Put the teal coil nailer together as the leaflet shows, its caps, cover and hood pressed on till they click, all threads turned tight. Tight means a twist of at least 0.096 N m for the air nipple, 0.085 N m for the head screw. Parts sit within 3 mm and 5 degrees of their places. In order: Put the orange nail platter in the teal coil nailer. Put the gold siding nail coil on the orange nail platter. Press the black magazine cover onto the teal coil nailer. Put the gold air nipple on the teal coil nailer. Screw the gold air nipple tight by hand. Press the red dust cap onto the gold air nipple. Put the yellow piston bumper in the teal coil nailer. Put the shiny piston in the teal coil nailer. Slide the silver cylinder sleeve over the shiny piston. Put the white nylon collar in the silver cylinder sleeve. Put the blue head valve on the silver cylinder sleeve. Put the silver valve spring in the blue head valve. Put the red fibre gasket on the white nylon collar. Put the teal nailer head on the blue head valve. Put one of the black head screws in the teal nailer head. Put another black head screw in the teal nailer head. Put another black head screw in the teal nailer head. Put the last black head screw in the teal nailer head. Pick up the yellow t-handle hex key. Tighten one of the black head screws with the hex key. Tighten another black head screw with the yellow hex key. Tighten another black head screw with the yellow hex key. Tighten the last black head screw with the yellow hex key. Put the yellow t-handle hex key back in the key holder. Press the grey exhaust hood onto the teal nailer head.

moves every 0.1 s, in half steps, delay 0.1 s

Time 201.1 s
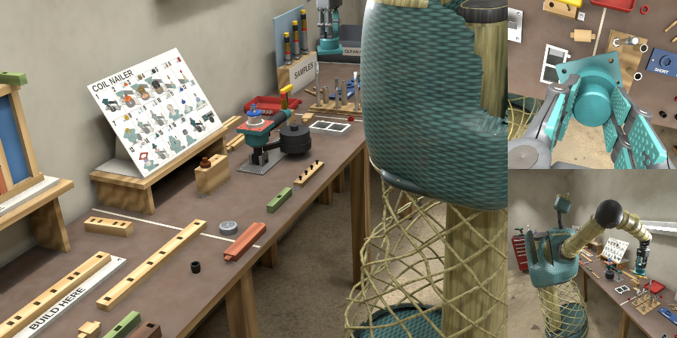C525 R554631807500600500547500588038e665532778

R420498418499420502500
R422498415499420502500
R422496415499420502500
R426498412499420502500
R427498411499420502500
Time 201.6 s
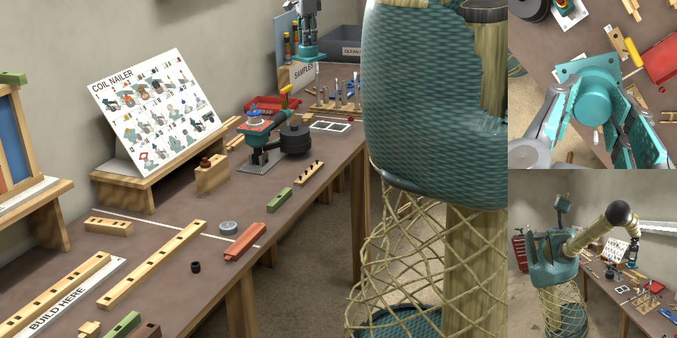C525 R533630785500600501474500596038e648531782

R429498412499420502500
R431498409500420500500
R432498407500422500500e418494496
R433498405499420502500e418496496
R436498405497420501500e418502496
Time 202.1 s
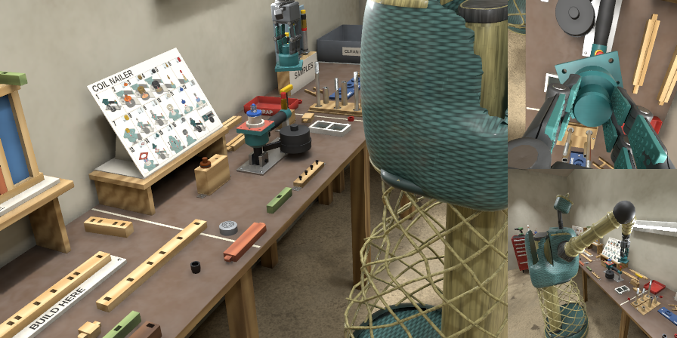C525 R515630761500600501415499553038e627529783

R438496406497420501500
R435498406499420502500
R435498406499422502500
R436498405500430500500
R436498405498440499500
